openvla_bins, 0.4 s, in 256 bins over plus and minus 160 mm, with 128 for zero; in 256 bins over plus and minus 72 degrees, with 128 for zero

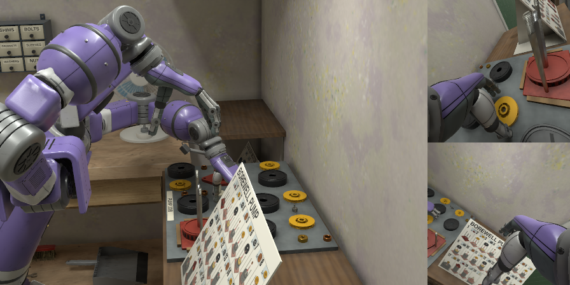R -59 -28 1037, 3 94 33, 99 -6 9, 96, tips 15 -12 123, 21 106 124, 4 106 125, -13 107 122. L 43 172 1517, 2 94 33, -74 -21 64, 79, tips 15 1 124, 24 -94 126, 6 -94 125, -10 -41 66. Base. Camera 707, -3 -94 -33

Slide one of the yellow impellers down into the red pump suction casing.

128 128 128 128 128 128 255 128 128 128 128 128 128 128 128 128 128 128 128 128 140 132 128 129 128 210 128 128 128 128 128 128 128 128 128 128 128 128 128 128 128
